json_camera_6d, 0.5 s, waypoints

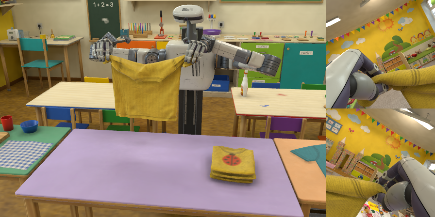R -259 -228 1443, 7 88 -47, -9 -46 -88, 0, tips 17 38 124, 23 53 126, 2 48 126, -12 47 122, -28 49 109. L 108 -214 1395, -41 83 -38, 15 47 87, 0, tips 14 -39 125, 20 -51 126, 5 -50 126, -12 -46 122, -28 -49 110. Camera 752, -1 -93 -37
{"right": {"position": [-0.259, -0.228, 1.443], "rotation": [0.993, -0.107, -0.047, -0.092, -0.465, -0.881], "gripper": 0.000, "thumb": [0.017, 0.038, 0.124], "index": [0.023, 0.053, 0.126], "middle": [0.002, 0.048, 0.126], "ring": [-0.012, 0.047, 0.122], "little": [-0.028, 0.049, 0.109]}, "left": {"position": [0.108, -0.214, 1.395], "rotation": [-0.902, -0.295, 0.316, 0.149, 0.475, 0.868], "gripper": 0.000, "thumb": [0.014, -0.039, 0.125], "index": [0.020, -0.051, 0.126], "middle": [0.005, -0.050, 0.126], "ring": [-0.012, -0.046, 0.122], "little": [-0.028, -0.049, 0.110]}}

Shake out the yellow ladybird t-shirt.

{"right": {"position": [-0.252, -0.215, 1.496], "rotation": [0.990, -0.117, -0.074, -0.107, -0.304, -0.947], "gripper": 0.000, "thumb": [0.019, 0.067, 0.110], "index": [0.019, 0.035, 0.118], "middle": [0.005, 0.039, 0.121], "ring": [-0.012, 0.047, 0.122], "little": [-0.027, 0.049, 0.110]}, "left": {"position": [0.114, -0.202, 1.448], "rotation": [-0.909, -0.314, 0.273, 0.175, 0.308, 0.935], "gripper": 0.000, "thumb": [0.019, -0.071, 0.110], "index": [0.019, -0.032, 0.117], "middle": [0.005, -0.039, 0.120], "ring": [-0.012, -0.046, 0.122], "little": [-0.028, -0.050, 0.110]}}
